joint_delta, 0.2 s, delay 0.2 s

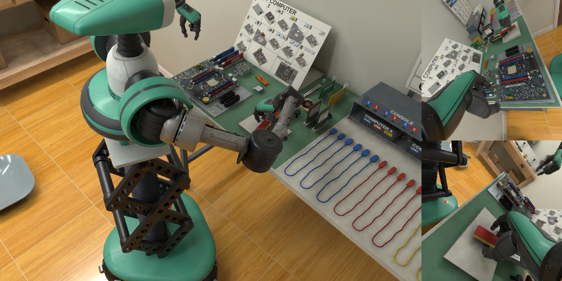R joints 72 35 -85 81 107 -64 -80, 469 -52 900, 11 1 -99, -41 91 -3, 30, tips 15 16 124, 15 78 125, 6 44 74, -10 40 66, -22 39 60. L joints 31 114 -50 108 143 -47 -70, 354 445 1026, -1 1 -100, -67 74 1, 18, tips 15 -24 125, 15 -72 126, 6 -43 74, -9 -40 66, -21 -40 59. Torso joints 329. Base. Camera -123 -951 1964, 25 62 -74, 92 -38 -1

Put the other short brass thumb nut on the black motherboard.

R495497500494498503495501t500500500i500500500m500500500r500500500l500500500 L500500500500500500500499t500500500i500500500m500500500l499500500 B500500500
